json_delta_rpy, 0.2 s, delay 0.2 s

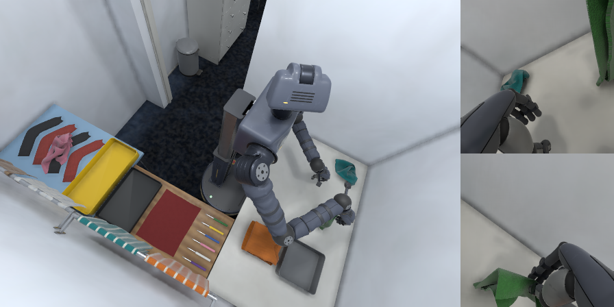R 594 -39 1029, 0 0 -100, 100 6 0, 1, tips 13 36 124, 22 52 126, 4 52 128, -13 47 122, -28 49 110. L 470 154 892, 0 0 -100, -90 -43 0, 40, tips 15 -19 124, 21 -75 125, 4 -74 125, -12 -75 122, -28 -77 109. Base. Camera 48 -497 2085, -10 38 -92, 85 51 12

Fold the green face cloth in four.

{"right": {"position": {"x": -22.3, "y": -0.7, "z": -10.0}, "grip": 0.00}}
